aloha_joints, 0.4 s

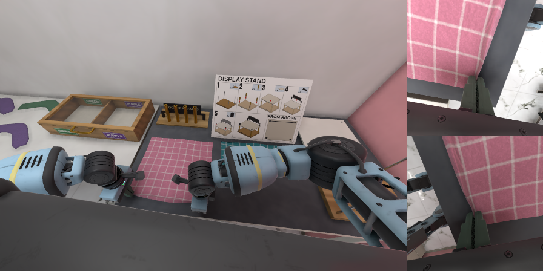R joints 88 6 -106 104 67 -78 13, 302 41 813, -1 1 -100, 100 1 -1, 2. L joints 66 73 -84 129 59 -71 -28, 294 321 813, -1 -1 -100, -100 -2 1, 2. Torso joints 473. Base. Head 8 50. Camera 143 10 1389, 64 9 -76, 14 -99 0
[1.145, 1.275, -1.470, 2.254, 1.023, -1.246, -0.491, 0.02, 1.541, 0.097, -1.855, 1.823, 1.169, -1.357, 0.230, 0.02, 0.473, 0.000, 0.000, 0.000, 0.139, 0.872]

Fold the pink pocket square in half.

[1.149, 1.266, -1.466, 2.236, 1.028, -1.244, -0.501, 0.00, 1.542, 0.097, -1.854, 1.807, 1.169, -1.353, 0.215, 0.00, 0.473, 0.000, 0.000, 0.000, 0.139, 0.870]
